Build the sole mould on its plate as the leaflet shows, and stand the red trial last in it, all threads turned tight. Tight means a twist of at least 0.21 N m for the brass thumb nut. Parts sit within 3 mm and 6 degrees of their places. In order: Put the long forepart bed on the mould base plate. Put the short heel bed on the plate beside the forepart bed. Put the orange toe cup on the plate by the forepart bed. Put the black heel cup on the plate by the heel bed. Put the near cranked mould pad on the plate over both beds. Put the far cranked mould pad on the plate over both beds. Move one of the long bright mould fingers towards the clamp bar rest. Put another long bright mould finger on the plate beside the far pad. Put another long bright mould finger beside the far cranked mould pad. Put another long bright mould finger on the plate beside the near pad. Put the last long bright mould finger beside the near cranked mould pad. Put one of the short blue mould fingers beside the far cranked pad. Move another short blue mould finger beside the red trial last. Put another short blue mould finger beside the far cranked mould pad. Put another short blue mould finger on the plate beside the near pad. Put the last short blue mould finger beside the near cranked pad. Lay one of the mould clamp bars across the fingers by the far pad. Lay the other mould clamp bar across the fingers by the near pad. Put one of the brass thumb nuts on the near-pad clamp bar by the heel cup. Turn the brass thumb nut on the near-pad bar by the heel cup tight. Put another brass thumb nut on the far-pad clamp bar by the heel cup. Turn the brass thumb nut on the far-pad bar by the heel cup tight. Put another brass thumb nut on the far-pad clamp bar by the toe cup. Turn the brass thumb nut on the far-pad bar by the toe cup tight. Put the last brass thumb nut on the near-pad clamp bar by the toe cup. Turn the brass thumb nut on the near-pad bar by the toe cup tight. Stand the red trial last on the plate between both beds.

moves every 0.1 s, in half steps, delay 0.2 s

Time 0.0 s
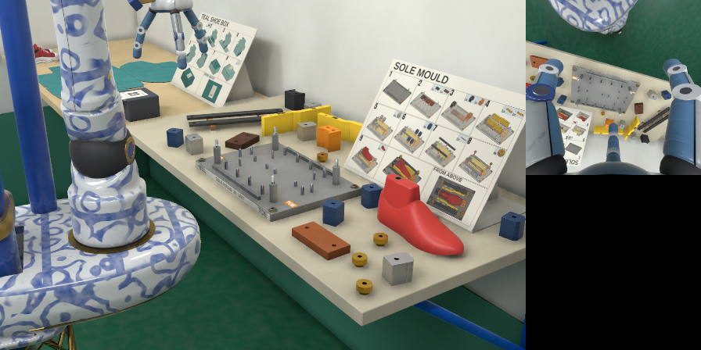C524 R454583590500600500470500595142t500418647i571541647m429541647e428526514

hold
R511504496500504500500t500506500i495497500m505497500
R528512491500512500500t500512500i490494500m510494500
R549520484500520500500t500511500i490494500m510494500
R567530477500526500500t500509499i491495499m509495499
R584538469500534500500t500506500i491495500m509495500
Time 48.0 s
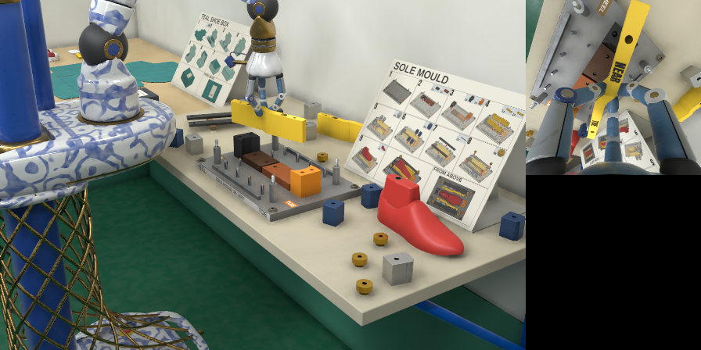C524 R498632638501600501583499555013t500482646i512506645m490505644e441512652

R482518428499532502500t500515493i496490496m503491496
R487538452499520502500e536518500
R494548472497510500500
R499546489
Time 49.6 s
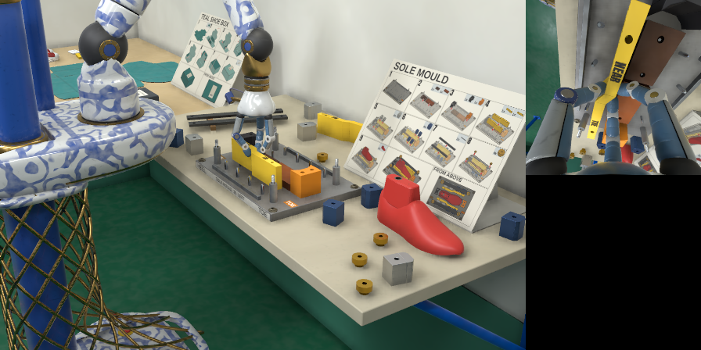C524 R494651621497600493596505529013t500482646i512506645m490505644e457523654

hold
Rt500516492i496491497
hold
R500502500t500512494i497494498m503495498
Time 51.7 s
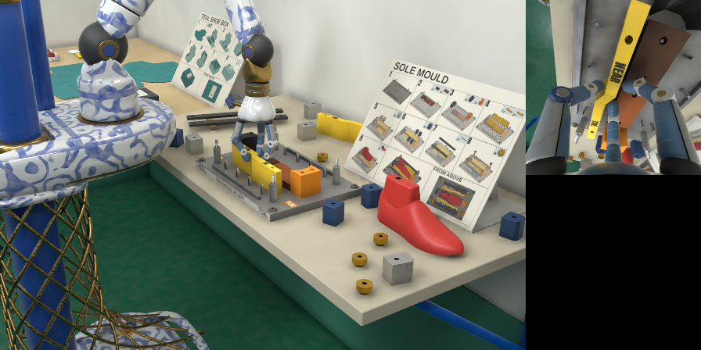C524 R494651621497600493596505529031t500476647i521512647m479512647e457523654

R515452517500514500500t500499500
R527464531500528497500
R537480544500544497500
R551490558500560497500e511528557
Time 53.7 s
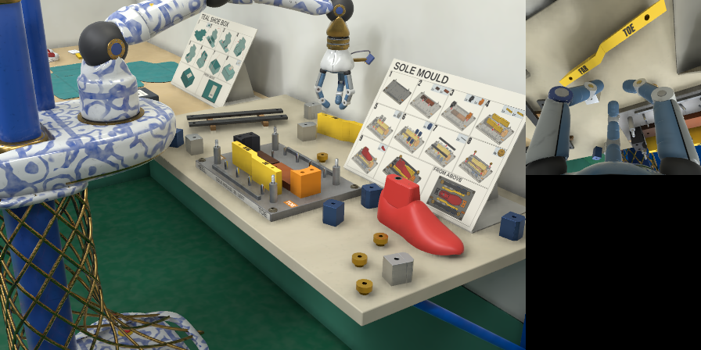C524 R551641688499600499452498412032t500475647i521512647m479512647e471567685

R516530515502510497500
R509520505
hold
R501500498
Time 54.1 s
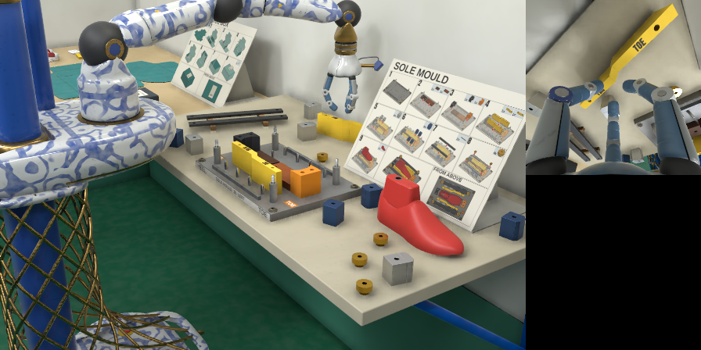C524 R555646692500600500442500419032t500475647i521512647m479512647e475573683

hold
R500502500
R502518497
R504534495500502500500
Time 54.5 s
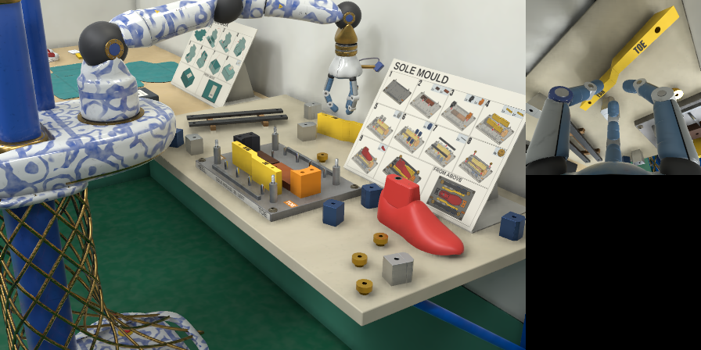C524 R556646692500600500442500419032t500475647i521512647m479512647e475573683

R504540495
R502540497t500503500i497498500m503499500
R501532498t500508500i493496500m508496500
R500522500t500512500i490494500m510494500
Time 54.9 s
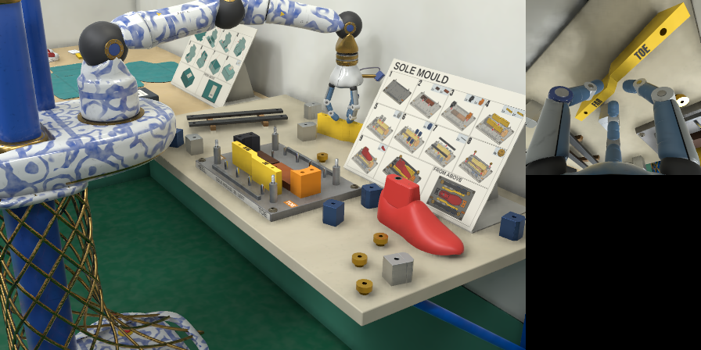C524 R556655691500600500441500419031t500476647i520512647m480512647e477578682

Rt500504499i495497498m505497498
Rt500506497i491495495m509494495
Rt500510494i488493492m513491491
Rt500512494m513491492
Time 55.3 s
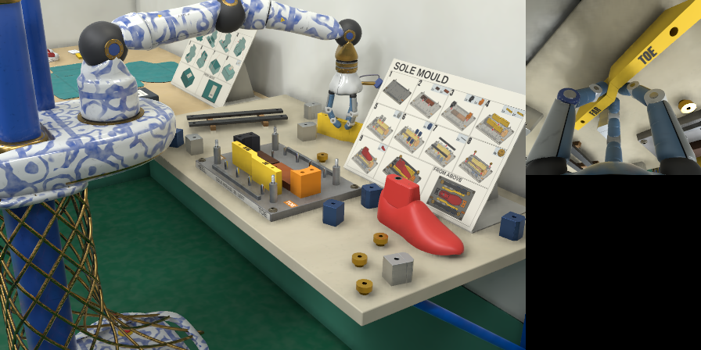C524 R556658692500600500441500419016t500482647i512507645m486509646e477579682

R500496500t500510496i495496498m509492495
R498480499i497496498m507492496
R498458499m506492496
R494434495500502500500i496495498e492466507
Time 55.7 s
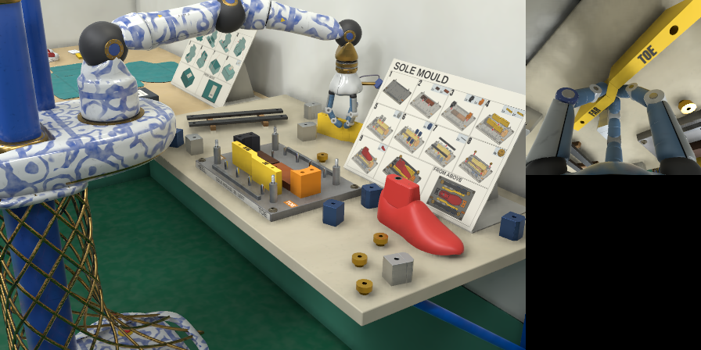C524 R556656691500600500441500419013t500483646i510507644m489509645e476578682

R489414489t500510495i496494497m507491495e484452511
R475406480500504500500t500512494i494493496m509490494
R461408469500506500500t500513493i493492495m510489493
R449428461500506500500t500514493i492492495
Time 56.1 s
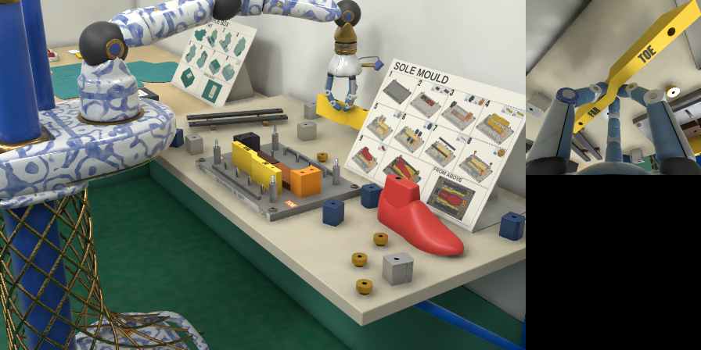C524 R553640689501600500439501420013t500483646i510506645m488508645e472567685

R446456455499504502500i493492495m510489493
R451480459
R455492463499502502500e468472515
R452496455499504502500e468476515
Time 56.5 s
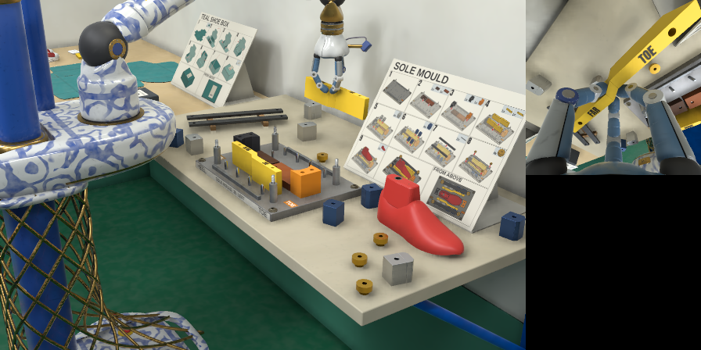C524 R542629680501600501437501422012t500483646i509506644m489508645e462553689

R443498440499506502500i494492495m510488493e465466509
R435498421499506502500
R434498408497506500500
R446498413497504500500
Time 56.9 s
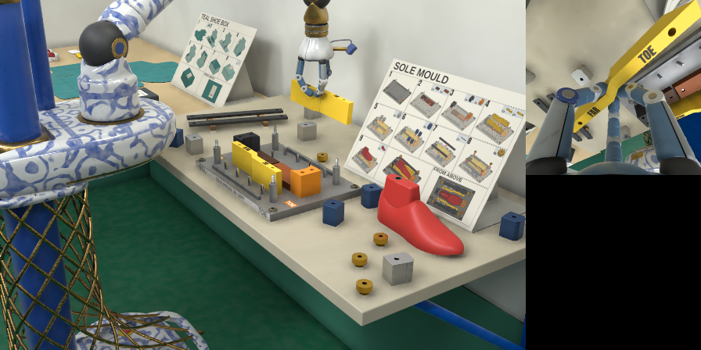C524 R530629667501600501434502425012t500483646i509506644m489507645e454545690

R459498425499504502500i495492496m509488493
R472500438
R479502446499504502500
R478508437e513500487
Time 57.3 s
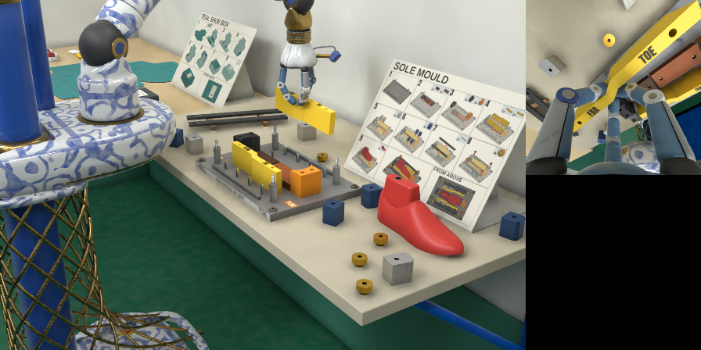C524 R520629651501600501432501427012t500483646i509506644m488507645e452538686

R474520429497504500500i496492496e518502484
R476540436497506500500e525508481
R481554450e532516485
R489554469500502500500e529520492
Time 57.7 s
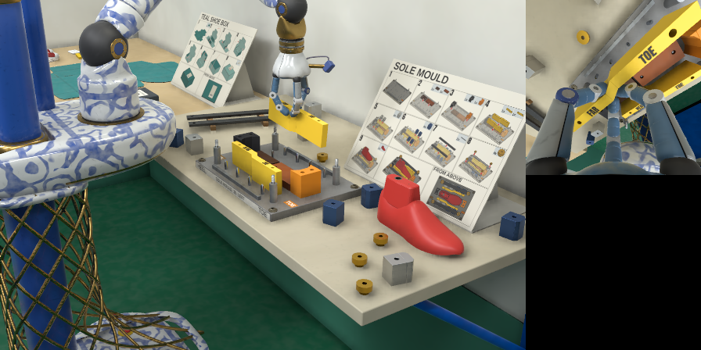C524 R515634637500600501429501429012t500483646i509506644m488507645e456538682

R495544486500502500500t500515492i497492497m508488493e521520496
R498524496
hold
hold
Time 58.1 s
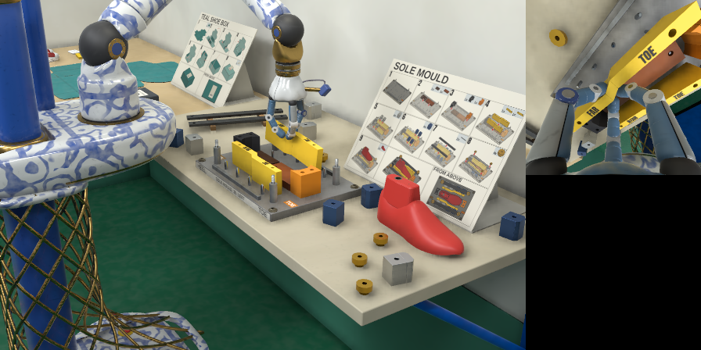C524 R514644632500600501428500430012t500482646i510506645m488507645e461542681

R497500500495496491500
R494504498491492483500
R494500498491494488500i498492497m507488494
R498498499
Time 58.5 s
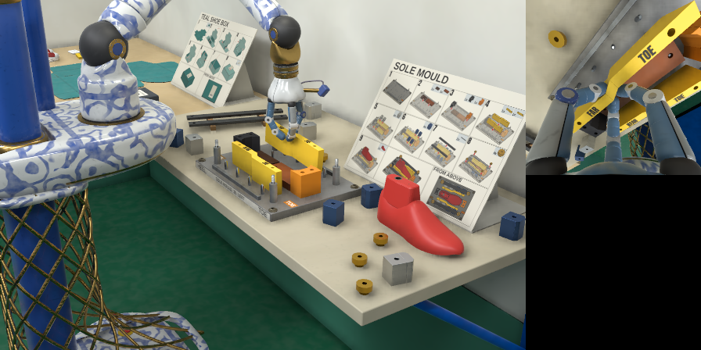C524 R513645632506600497430502428012t500482646i510505645m488507645e458541682

hold
hold
R500510500
R501522498
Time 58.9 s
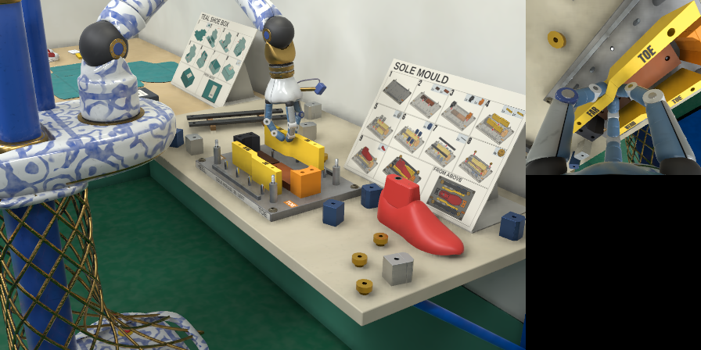C524 R513645632508600495431502427012t500482646i510505645m488507645e458541683

R501526498
R498522499501500498500
R497520500
R498518499
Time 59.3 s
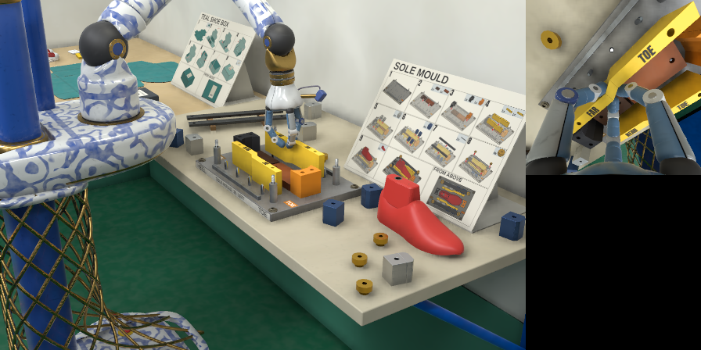C524 R513650632508600496431502428012t500482646i510505645m488507645e460543683

R500512500
hold
hold
Rt500508496i499496499m504494497
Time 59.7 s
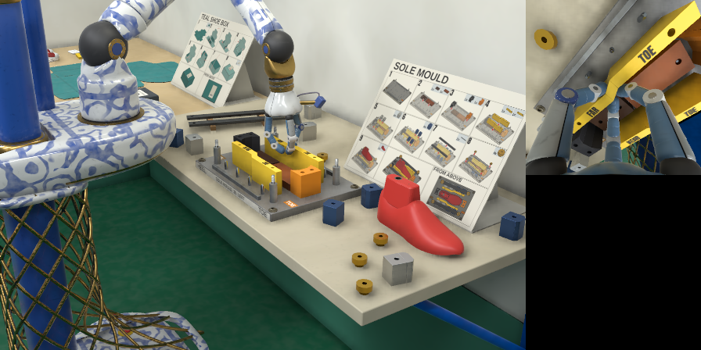C524 R513653632508600496431503428013t500481647i510506645m488507645e461544682

Rt500501500i499500500m501500500
Rt500499500i501500500m499500500
Rt500499500i502501500m498501500
Rt500498500i503501500m498500500
Rt500498500i503501500m497501500
Rt500494500i508504501m493503501
Rt500496500i508504501m492504501
Rt500498500m495503501
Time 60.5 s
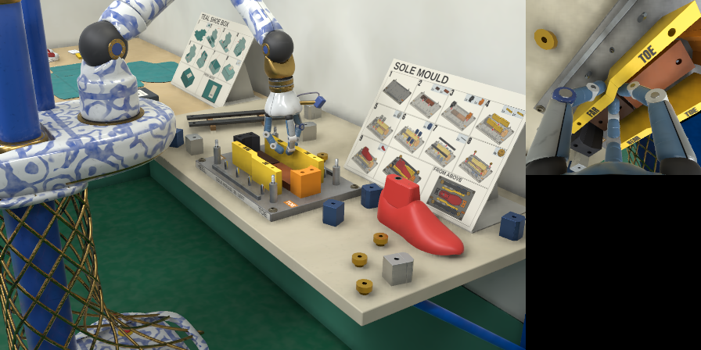C524 R513653632508600496431503428021t500478647i514508645m485509646e461544682

Ri504502501
hold
hold
R502480501
R501460506
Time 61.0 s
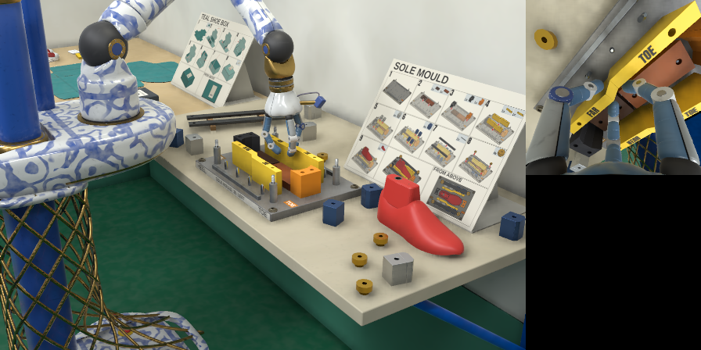C524 R513653632508600496431503428032t500476647i520511646m480512646e461544682

R502452517500492500500
R505456532500478500500t500498500i503502500m497501500
R511472554499460502500t500492500i507504500m492504500e471486515
R516486573497444500500t500491500i508505500m491505500e472492519
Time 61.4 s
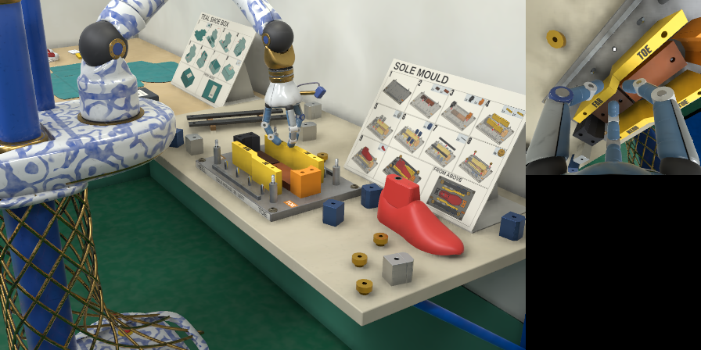C524 R514645634509600496435503424032t500476647i520512646m480512646e456539683

R517496589497432498500e473490515
R518498600498422496500m497502500e474488510
R519500603498420496500e478492508
R521500603496420495500
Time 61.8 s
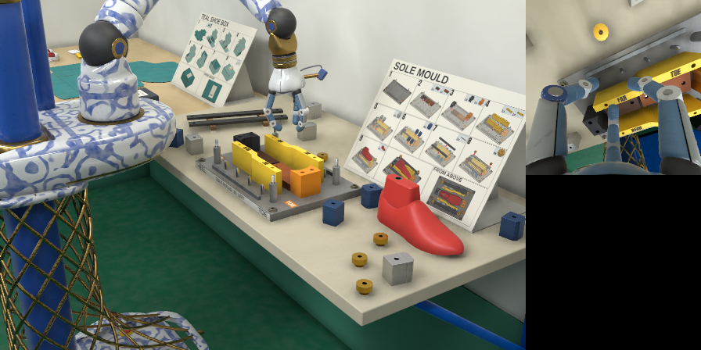C524 R517642652510599499475501403050t500467647i528516647m471516647e449537687

R520500604496420495500
R519498603496420495500
R520498602495420494500
R520500604495420491500
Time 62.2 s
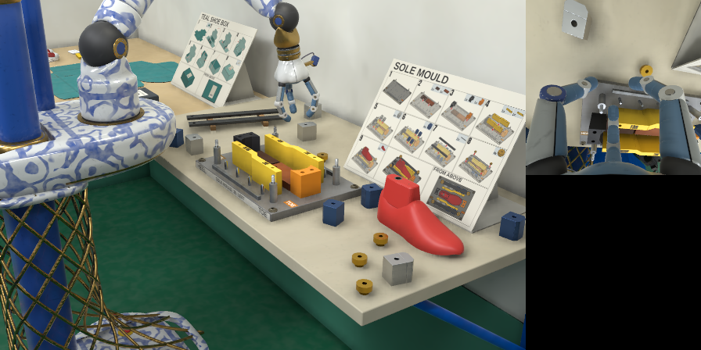C524 R522642675513599503536498407051t500466647i529517647m471517647e446536689

R520500604495422491500e500514513
R520498602495422491500e503520515
R520500602495420491500
R520500602493420489500
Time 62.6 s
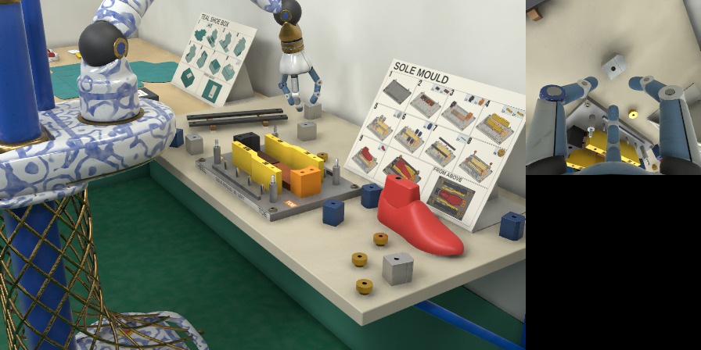C524 R527642698516599506583490445051t500466647i529517647m471517647e446540692

R521500603493420487500
R521500603493422487500
R519500599493426487500
R519502593493428487500
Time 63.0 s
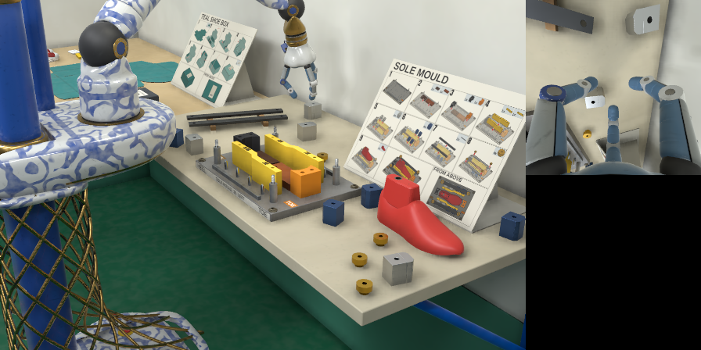C524 R531642721518598510598481504051t500466647i529517647m471517647e450546695

R514510577494442488500
R511522557497458490500
R509534535499476494500
R505538516
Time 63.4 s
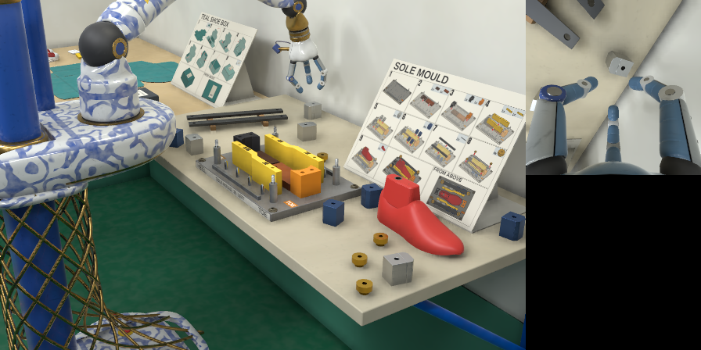C524 R535644740521597514582475551051t500466647i529517647m471517647e454556697

R502524507
R500508500
hold
hold
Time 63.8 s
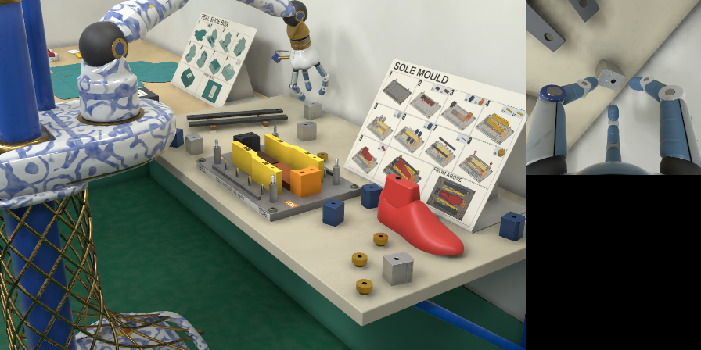C524 R536650744521597515578474557051t500466647i529517647m471517647e456560698

R502518501e498516509
R502536501e503526510
R502544501
R503540500t500504500i498499500m502499500
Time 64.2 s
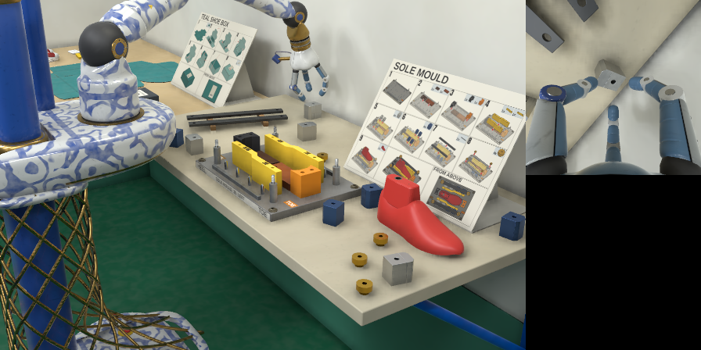C524 R536653744521597515579474556051t500466647i529517647m471517647e456563699

R501532498t500509500i493496500m507496500
R500522500t500513500i490494500m510494500
R500510500t500506500i490494500m510494500
Rt500505497i494497497m506497497
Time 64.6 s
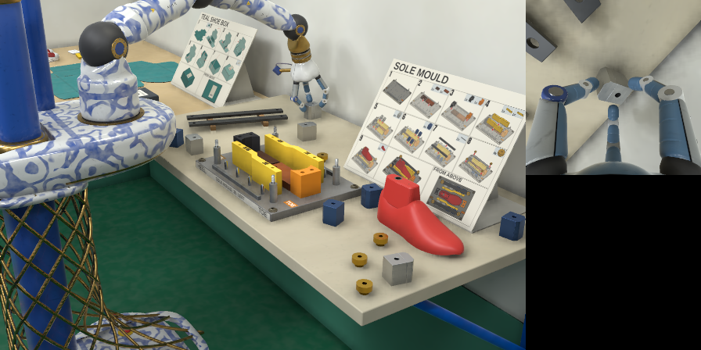C524 R536661744521597515578474556042t500472647i526515647m474515647e458567699

R500502500t500513493i482491490m518491490
R500502500t500522488i471485482m528485482
Rt500523488i470484481m530485481
Rt500520490i470486482
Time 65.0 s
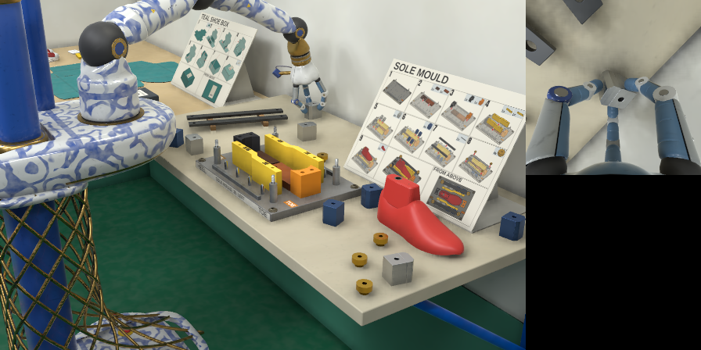C524 R536662744521597515578474556035t500476646i523512646m477512646e458567699

R498488499t500516492i470488482m530489483
R496470495i469489482m531489483
R487454485500504500500
R470448467500510500500m531490482
